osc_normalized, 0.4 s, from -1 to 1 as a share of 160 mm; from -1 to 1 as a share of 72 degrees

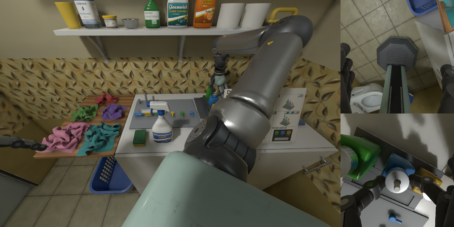R 151 -810 983, -9 -15 -98, -90 44 2, 30, tips 0 -25 145, 23 78 145, 0 23 146, -23 84 143. L 485 29 1132, 0 0 -100, 0 -100 0, 126, tips 0 76 145, 23 -74 147, 0 -74 147, -23 -74 147. Base. Head -61 42. Camera 94 -75 1407, 36 -64 -68, -87 -49 0

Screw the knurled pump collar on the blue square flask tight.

[0.000, 0.000, 0.000, 0.000, 0.000, 0.000, 0.42, 0.000, -0.033, 0.003, 0.000, 0.000, 0.000, 0.000, 0.034, 0.004, 0.000, 0.000, 0.000, 0.000, 0.000, 0.000, 0.000, 0.000, 0.000, -1.00, 0.000, 0.000, 0.000, 0.000, 0.000, 0.000, 0.000, 0.000, 0.000, 0.000, 0.000, 0.000, 0.000, 0.000, 0.000, 0.000, 0.000]
